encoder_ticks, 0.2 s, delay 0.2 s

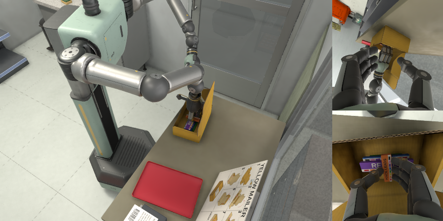R joints 93 14 -114 88 -66 4 82, 530 -49 901, 0 1 -100, 13 99 1, 16, tips 0 -18 144, 23 16 147, 0 16 146, -23 16 146. L joints 87 70 -121 115 -11 20 -21, 478 154 970, 21 -83 -52, 92 34 -17, 45, tips 0 32 145, 23 -30 146, 0 -30 146, -23 -30 147. Torso joints 800. Base. Camera 645 -867 1934, -20 61 -77, 96 28 -3
3107,2205,754,3051,1292,2088,2983,16,0,-18,144,23,16,147,0,16,146,-23,16,146,3035,2850,673,3352,1925,2280,1807,45,0,32,145,23,-30,146,0,-30,146,-23,-30,147,800,0,0,2048

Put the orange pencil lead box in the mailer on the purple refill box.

3103,2204,752,3049,1294,2086,2982,1,0,-2,139,23,7,144,0,8,144,-23,8,144,3034,2850,672,3352,1925,2281,1806,44,0,31,145,23,-30,146,0,-30,146,-23,-31,147,800,0,0,2048
